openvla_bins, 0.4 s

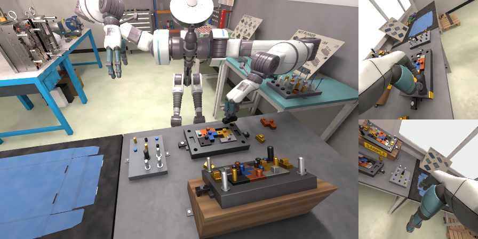R -267 -239 739, 1 77 64, 0 64 -77, 119, tips 21 -14 152, 30 130 154, 6 130 155. L 246 -25 759, 0 78 63, 80 -38 47, 0, tips 21 -44 153, 25 -74 155, 8 -50 83. Base. Camera 573, -1 -77 -64

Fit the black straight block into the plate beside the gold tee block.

128 128 128 128 128 128 255 128 128 128 128 128 128 128 128 128 104 143 113 128 154 150 0 128 128 128 128 128 128 128 128 128 128 128 128
